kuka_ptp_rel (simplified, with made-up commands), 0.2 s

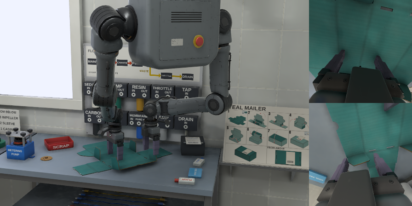R joints -7 7 -21 91 -32 -83 -39, 335 -114 61, -1 0 -100, 100 3 -1, 78. L joints 25 -7 -32 42 -18 -66 -39, 472 15 15, 0 0 -100, -100 -4 0, 92. Torso joints 692. Base. Camera -1250 853 731, 83 -51 -23, -53 -85 1

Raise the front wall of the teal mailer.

R: PTP_REL {A1 1.20, A2 -1.55, A3 1.81, A4 -0.30, A5 -1.03, A6 -1.68, A7 -0.94}
R: GRIP(76.2)
L: PTP_REL {A1 -0.13, A2 0.04, A3 -0.03, A4 0.26, A5 -0.02, A6 -0.12, A7 0.06}
L: GRIP(93.6)
